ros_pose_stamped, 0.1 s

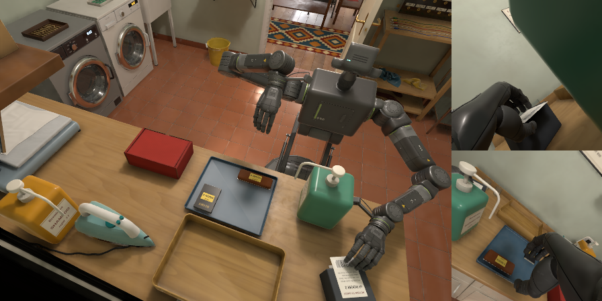R 440 -247 243, 14 0 -99, 99 1 14, 52, tips 15 13 124, 21 80 125, 4 81 125, -12 81 121, -28 82 109. L 753 128 80, 74 -34 -57, -52 24 -82, 26, tips 15 -27 125, 21 -67 125, 4 -68 125, -12 -67 122, -27 -70 109. Base. Camera 1118 -174 897, -60 -21 -77, -36 93 3
right_pose: {position: {x: 0.4399, y: -0.2471, z: 0.2431}, orientation: {x: 0.702, y: 0.708, z: 0.051, w: 0.049}}
right_gripper: {position: 0.0523}
right_thumb: {thumb_x: 0.0151, thumb_y: 0.0132, thumb_z: 0.1244}
right_index: {index_x: 0.0210, index_y: 0.0804, index_z: 0.1254}
right_middle: {middle_x: 0.0041, middle_y: 0.0806, middle_z: 0.1251}
right_ring: {ring_x: -0.0123, ring_y: 0.0810, ring_z: 0.1214}
right_little: {little_x: -0.0275, little_y: 0.0823, little_z: 0.1090}
left_pose: {position: {x: 0.7530, y: 0.1279, z: 0.0799}, orientation: {x: -0.479, y: 0.746, z: -0.390, w: 0.248}}
left_gripper: {position: 0.0256}
left_thumb: {thumb_x: 0.0150, thumb_y: -0.0267, thumb_z: 0.1245}
left_index: {index_x: 0.0208, index_y: -0.0671, index_z: 0.1254}
left_middle: {middle_x: 0.0039, middle_y: -0.0675, middle_z: 0.1251}
left_ring: {ring_x: -0.0122, ring_y: -0.0675, ring_z: 0.1217}
left_little: {little_x: -0.0273, little_y: -0.0696, little_z: 0.1090}
base: {forward: 0.0000, left: 0.0000, turn_left: 0.000}

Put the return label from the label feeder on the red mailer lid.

right_pose: {position: {x: 0.4401, y: -0.2473, z: 0.2430}, orientation: {x: 0.702, y: 0.708, z: 0.051, w: 0.049}}
right_gripper: {position: 0.0522}
right_thumb: {thumb_x: 0.0147, thumb_y: 0.0130, thumb_z: 0.1244}
right_index: {index_x: 0.0211, index_y: 0.0805, index_z: 0.1254}
left_pose: {position: {x: 0.7531, y: 0.1279, z: 0.0798}, orientation: {x: -0.480, y: 0.746, z: -0.390, w: 0.248}}
left_gripper: {position: 0.0151}
left_thumb: {thumb_x: 0.0150, thumb_y: -0.0327, thumb_z: 0.1245}
left_index: {index_x: 0.0208, index_y: -0.0619, index_z: 0.1254}
left_middle: {middle_x: 0.0039, middle_y: -0.0626, middle_z: 0.1251}
left_ring: {ring_x: -0.0122, ring_y: -0.0623, ring_z: 0.1217}
left_little: {little_x: -0.0273, little_y: -0.0646, little_z: 0.1090}
base: {forward: 0.0000, left: -0.0002, turn_left: 0.000}
